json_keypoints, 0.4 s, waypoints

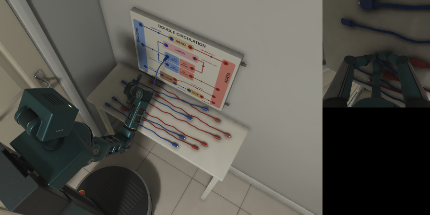R 502 209 18, 6 37 -93, -17 -91 -37, 11, tips 0 -11 149, 14 8 151, -13 8 151. Base. Camera 30 -455 1262, 37 33 -87, 64 -76 -2
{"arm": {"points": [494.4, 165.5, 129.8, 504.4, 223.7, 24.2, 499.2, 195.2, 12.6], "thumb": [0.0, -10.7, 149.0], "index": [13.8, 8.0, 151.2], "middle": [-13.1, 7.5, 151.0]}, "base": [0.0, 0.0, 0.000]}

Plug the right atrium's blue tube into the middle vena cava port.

{"arm": {"points": [504.8, 186.8, 130.2, 514.1, 240.0, 22.6, 510.8, 221.7, 15.1], "thumb": [0.0, -7.6, 147.5], "index": [3.6, 2.1, 145.7], "middle": [-3.6, 2.6, 145.5]}, "base": [-0.1, 0.0, 0.000]}
